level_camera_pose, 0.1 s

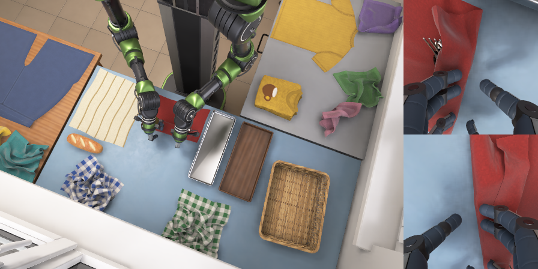R -205 1237 308, 13 99 -5, 35 0 94, 24, tips 0 -21 145, 12 20 147, -12 20 147. L -99 1225 279, -13 99 5, -16 3 -99, 24, tips 0 21 146, 12 -20 147, -12 -20 146. Base. Camera 1268, 1 97 23, 100 -1 0
R449809327513599495535500594024t500500500i500500500m500500500 L475806320487599505484503401024t500500500i500500500m500500500 B500500500

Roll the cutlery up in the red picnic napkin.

R449810327513599495535500594024m500499500 L475807320487599505484503401023t500500499m500501500
